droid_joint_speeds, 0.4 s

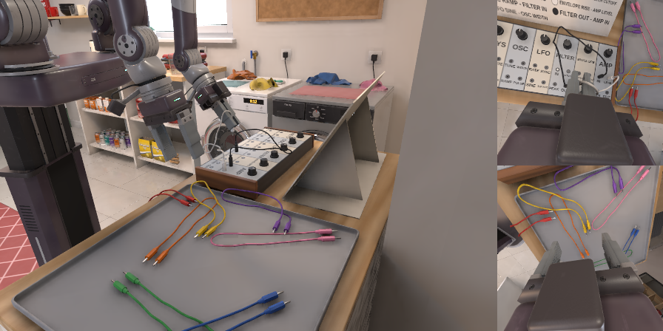R joints 8 33 16 126 -5 -12 -66, 411 -231 1033, 29 -2 -96, 85 -44 27, 80. L joints -19 37 33 113 -3 -44 0, 459 47 1010, 61 -24 -76, -36 -93 0, 10. Torso joints 880. Base. Camera 655 -825 1286, -16 89 -42, 99 16 -3

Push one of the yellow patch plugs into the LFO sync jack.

[0.09, 0.23, -0.28, -0.34, -0.43, 0.76, 0.37, 0.15, -0.02, 0.12, 0.05, -0.08, 0.05, -0.09, 0.00, 1.00, 0.000, 0.000, 0.000, 0.000]
